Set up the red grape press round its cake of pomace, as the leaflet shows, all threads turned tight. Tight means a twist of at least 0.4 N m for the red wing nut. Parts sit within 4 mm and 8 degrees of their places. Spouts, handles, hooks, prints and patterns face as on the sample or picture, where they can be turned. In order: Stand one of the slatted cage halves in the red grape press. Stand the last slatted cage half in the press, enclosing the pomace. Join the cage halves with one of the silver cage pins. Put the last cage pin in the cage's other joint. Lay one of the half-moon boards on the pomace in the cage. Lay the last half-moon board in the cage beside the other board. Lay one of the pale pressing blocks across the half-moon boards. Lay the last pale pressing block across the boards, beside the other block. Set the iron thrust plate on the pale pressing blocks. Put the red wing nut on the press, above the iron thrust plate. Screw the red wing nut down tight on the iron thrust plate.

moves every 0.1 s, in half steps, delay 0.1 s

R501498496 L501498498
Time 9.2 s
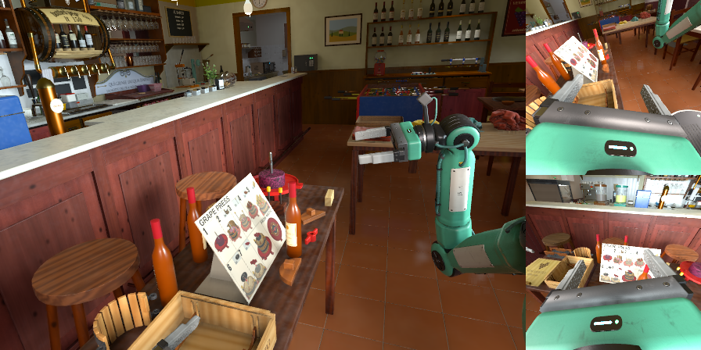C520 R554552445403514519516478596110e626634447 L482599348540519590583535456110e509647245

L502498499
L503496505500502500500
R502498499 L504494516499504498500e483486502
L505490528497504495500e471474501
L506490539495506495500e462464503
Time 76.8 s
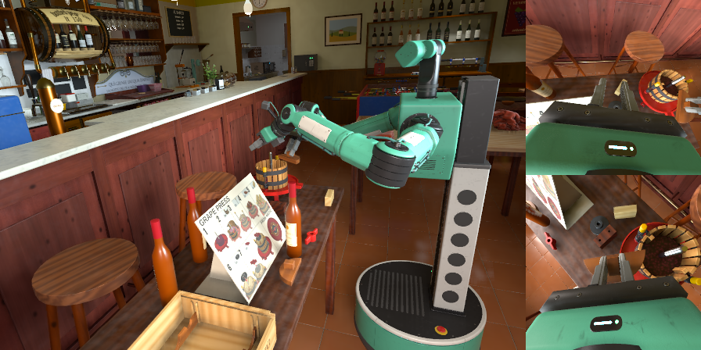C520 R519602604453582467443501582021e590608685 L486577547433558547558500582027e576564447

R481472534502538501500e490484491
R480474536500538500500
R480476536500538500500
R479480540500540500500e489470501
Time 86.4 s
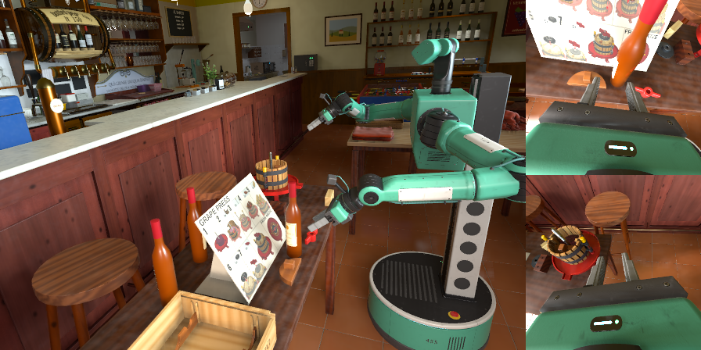C520 R551591678419558506508500600032e642590749 L530629480429564528536499593049e660580450

L457566443499492498500e442504500
L460560465e446500501
L469546486498496499500
L485524496
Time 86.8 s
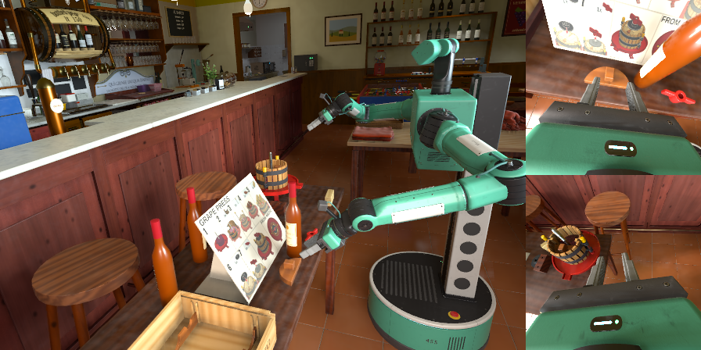C520 R550591678419558506508500600032e642590749 L521642470429565525532499595049e649581450

L496506501
hold
hold
hold
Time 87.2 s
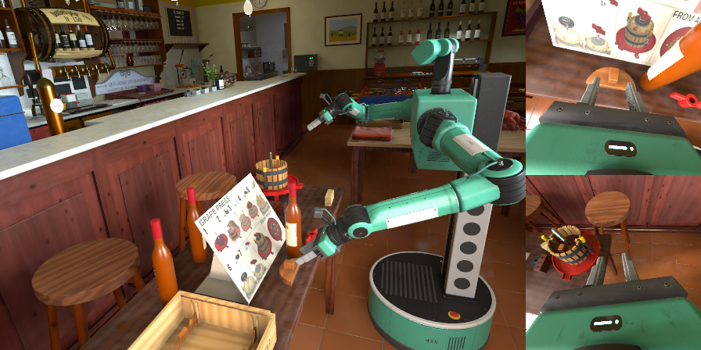C520 R551591678419558506508500600032e642590749 L520644470428566524532499595049e648581450

hold
hold
L501496502
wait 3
L488504507
L472512513
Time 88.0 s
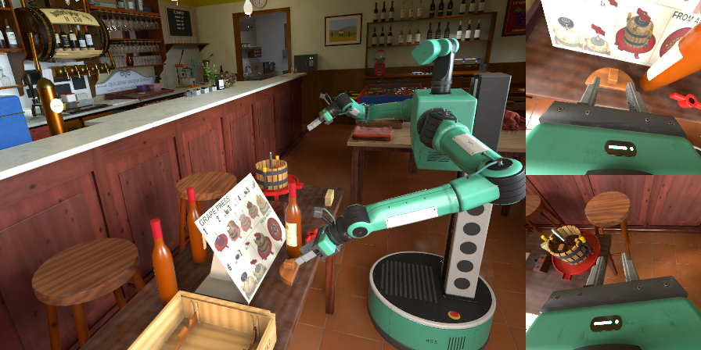C520 R551591678419558506508500600032e642590749 L519644470428566524532499595049e648580450

L463524517
L465532514498502499500
L479532509e455488507
L493528502e470486505
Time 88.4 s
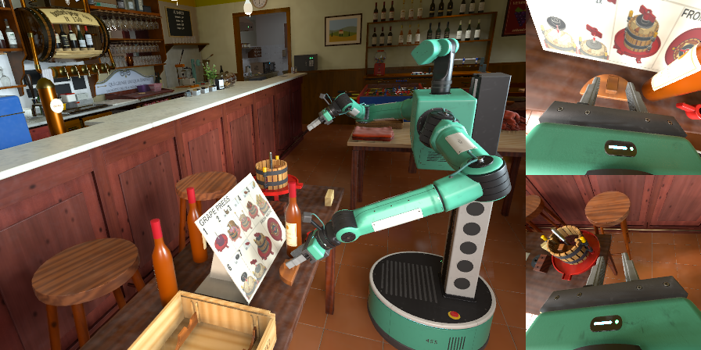C520 R550591678419558506508500600032e642590749 L512650473429566525533500594049e638578451

L502516501e481490503
L504504501e489492501
Le496496501
L504496501500500500460
